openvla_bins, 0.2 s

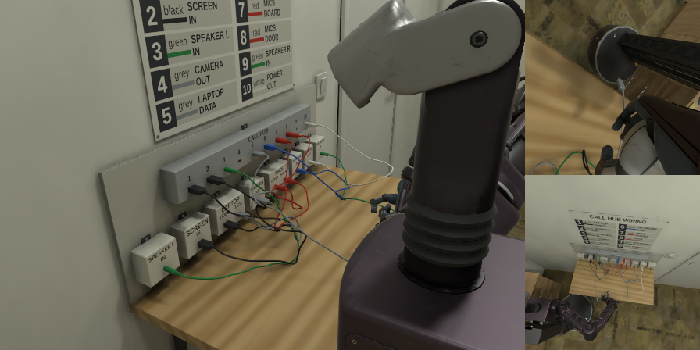R 247 100 889, -83 34 44, 16 90 -41, 13, tips 14 21 90, 14 58 91, 6 36 62, -8 34 56, -18 32 50. Base. Camera 1422, -5 -92 -40

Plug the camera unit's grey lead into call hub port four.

144 172 111 72 188 140 43 128 128 128 128 128 128 128 128 128 128 128 128 128 128 128 128 128 128
